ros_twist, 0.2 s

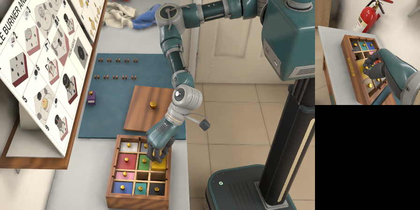R 500 163 81, 6 1 -100, 87 48 6, 4, tips 15 39 124, 24 55 125, 6 60 125, -9 40 61, -20 38 57. Base. Camera 647 893 1043, -13 -70 -70, -98 19 0

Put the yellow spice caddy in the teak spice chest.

twist: {linear: {x: 0.003, y: 0.001, z: -0.022}, angular: {x: 0.00, y: 0.00, z: 0.00}}
gripper: {position: 0.000}
thumb: {thumb_x: 0.000, thumb_y: 0.000, thumb_z: 0.000}
index: {index_x: 0.000, index_y: 0.000, index_z: 0.000}
middle: {middle_x: 0.000, middle_y: 0.000, middle_z: 0.000}
ring: {ring_x: 0.000, ring_y: 0.000, ring_z: 0.000}
little: {little_x: 0.000, little_y: 0.000, little_z: 0.000}
cmd_vel: {linear: {x: 0.000, y: 0.000}, angular: {z: 0.00}}
